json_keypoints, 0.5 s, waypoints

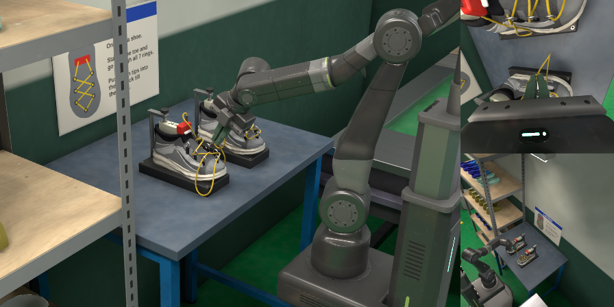R 428 31 110, 47 0 -88, -88 -1 -47, 4. Base. Camera -530 1361 859, 51 -74 -44, -82 -58 3
{"arm": {"points": [372.0, 30.7, 216.2, 439.0, 30.7, 115.9, 417.8, 30.5, 104.6]}, "base": [0.0, 0.0, 0.000]}

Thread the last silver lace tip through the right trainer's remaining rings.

{"arm": {"points": [371.7, 56.3, 216.2, 436.8, 56.9, 114.9, 419.1, 56.8, 105.5]}, "base": [0.1, 0.0, 0.000]}
